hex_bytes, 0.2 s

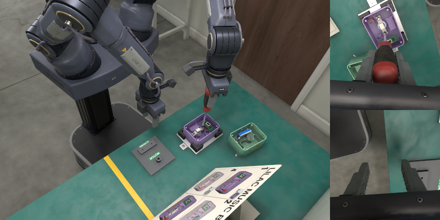R -25 775 578, 0 100 0, 63 0 -78, 50. L 165 621 547, 0 100 0, -15 0 99, 29. Base. Camera 1624, 3 78 63, 100 -4 0

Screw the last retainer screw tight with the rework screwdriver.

8008008008008008008C2805809802801800D86FF8800800800
